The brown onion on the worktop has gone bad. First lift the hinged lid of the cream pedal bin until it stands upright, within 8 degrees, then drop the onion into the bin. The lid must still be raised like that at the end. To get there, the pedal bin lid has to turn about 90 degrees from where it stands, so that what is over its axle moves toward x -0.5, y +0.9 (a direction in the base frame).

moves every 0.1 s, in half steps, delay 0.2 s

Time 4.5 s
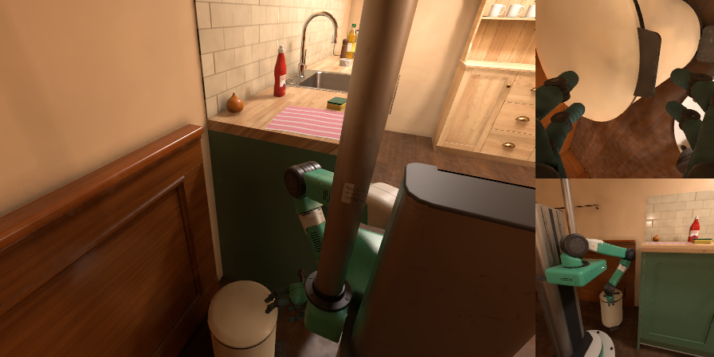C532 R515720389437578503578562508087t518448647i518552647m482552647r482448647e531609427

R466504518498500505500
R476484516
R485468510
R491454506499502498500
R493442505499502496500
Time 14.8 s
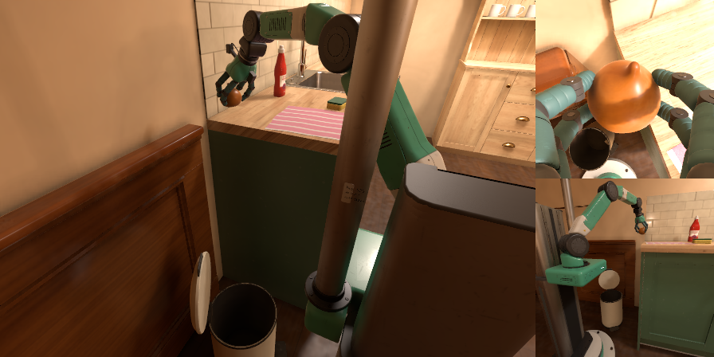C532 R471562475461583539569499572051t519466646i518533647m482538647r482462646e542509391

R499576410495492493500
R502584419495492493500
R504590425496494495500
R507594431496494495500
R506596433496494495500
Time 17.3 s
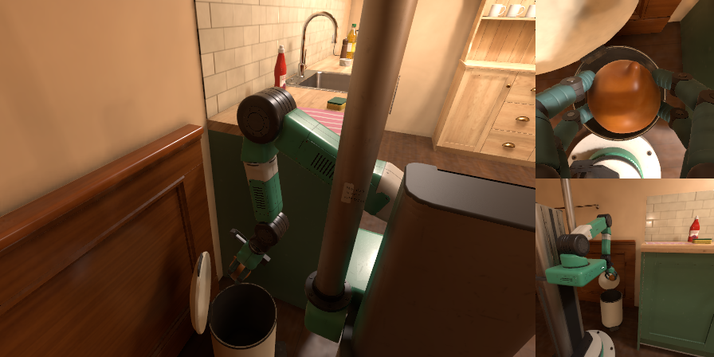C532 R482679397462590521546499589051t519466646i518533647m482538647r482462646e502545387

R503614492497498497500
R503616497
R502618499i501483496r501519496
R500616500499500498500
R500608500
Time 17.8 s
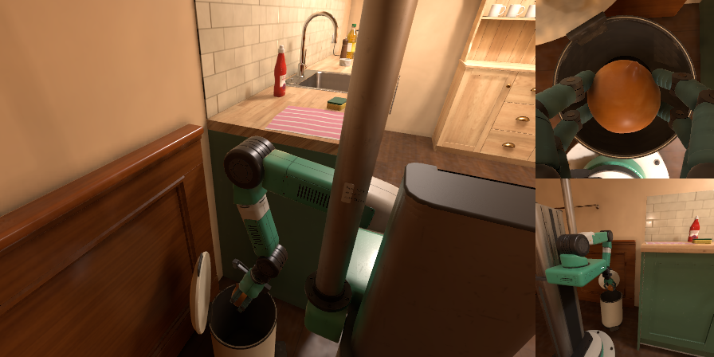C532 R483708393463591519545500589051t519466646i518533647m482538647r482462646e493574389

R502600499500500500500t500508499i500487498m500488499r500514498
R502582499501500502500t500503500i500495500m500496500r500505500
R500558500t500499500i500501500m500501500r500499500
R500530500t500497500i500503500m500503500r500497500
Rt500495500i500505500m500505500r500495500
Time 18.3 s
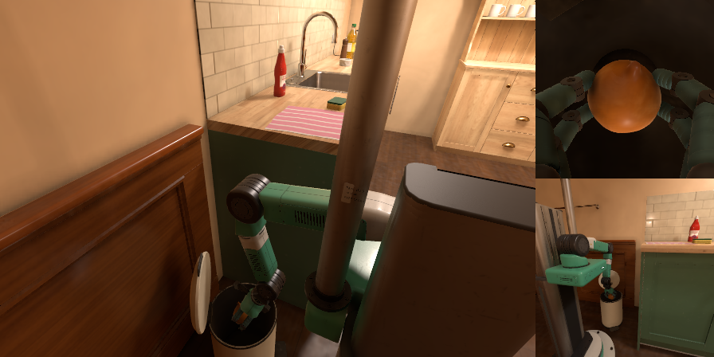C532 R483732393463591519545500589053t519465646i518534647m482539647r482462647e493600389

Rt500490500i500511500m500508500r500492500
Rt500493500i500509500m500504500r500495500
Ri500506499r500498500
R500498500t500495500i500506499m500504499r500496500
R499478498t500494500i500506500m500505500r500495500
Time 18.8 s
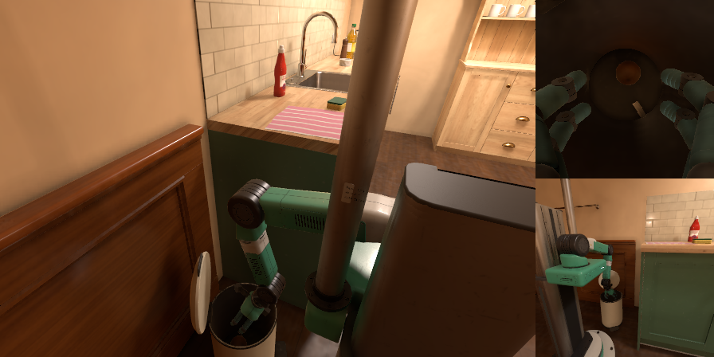C532 R483735393463591519545500589072t519456646i518544647m482545647r482455647e493604389

R501454497500502500500r500495500
R506422498t500493500i500507500m500506500r500493500
R513404499499502498500m500505500
R518390501499504498500t500491500i500509500m500509500r500491500
R524386501t500497500i500504500m500504500r500496500
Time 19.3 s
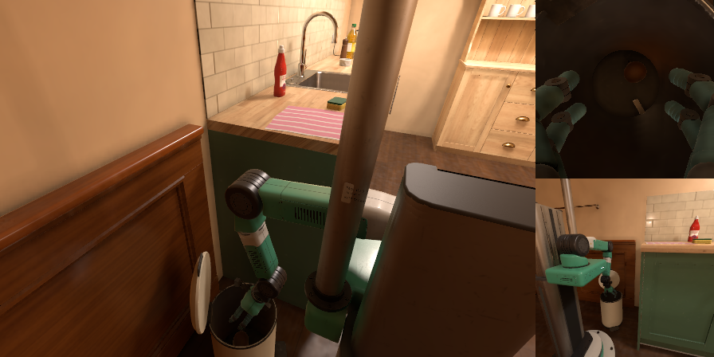C532 R484721393463591519546500589089t519447647i518552647m482552647r482447647e492591389

R529386501500504500500t500490500i500511500m500511500r500489500
R533388502500504500500t500497500i500503500m500503500r500497500
R535394501500506500500t500489501i500513500m500513500r500487500
R535404501501506502500t500497500i500503500m500503500r500497500
R529422501t500489499i500511499m500511499r500489499
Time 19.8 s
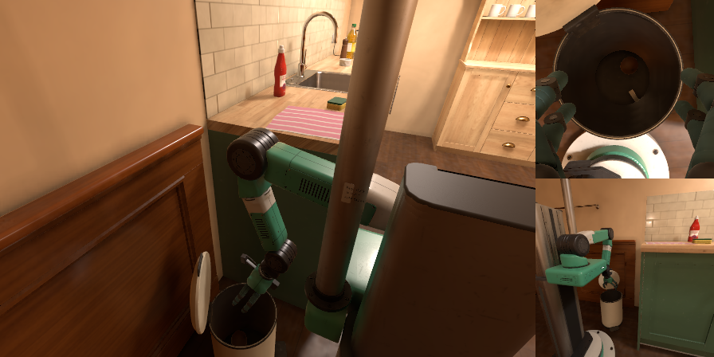C532 R492694393464591520549500587109t519437647i518563647m482563647r482437647e496564391

R522446502500504500500
R511472500
R504490500r500498500
hold
hold
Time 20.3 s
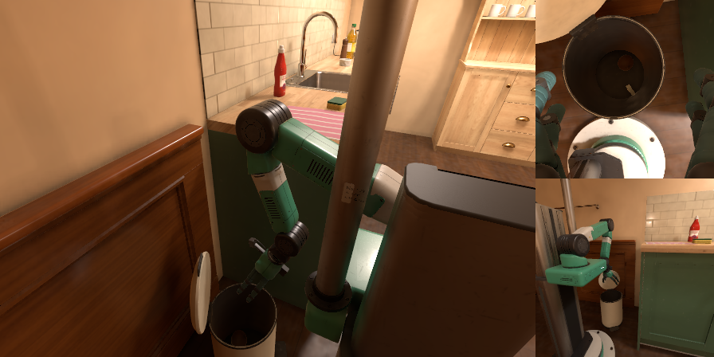C532 R496682393464591521552500586126t519426646i518574646m482574646r482426646e500552391

hold
hold
hold
hold
hold
hold
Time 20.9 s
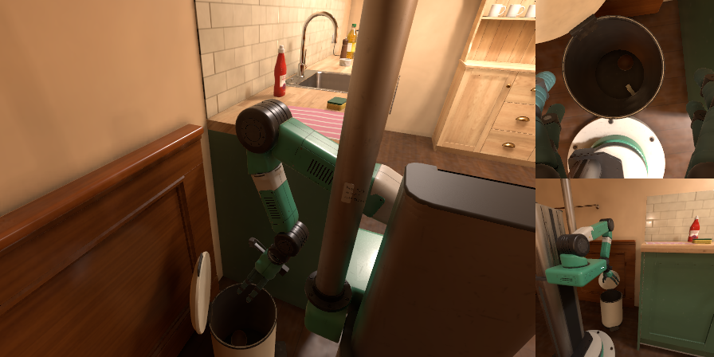C532 R496682393464591521552500586126t519426646i518574646m482574646r482426646e500552391

hold
hold
hold
hold
hold
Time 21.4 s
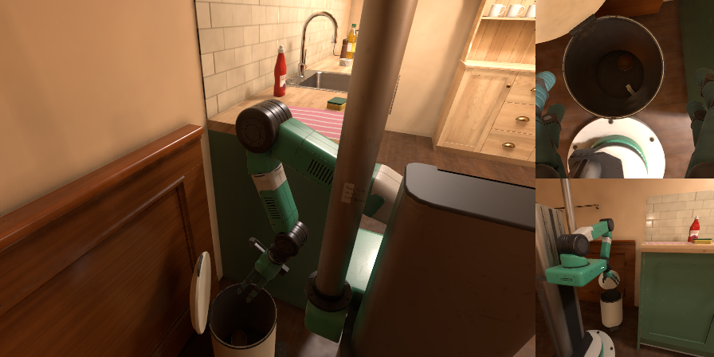C532 R496682393464591521552500586126t519426646i518574646m482574646r482426646e500552391

done
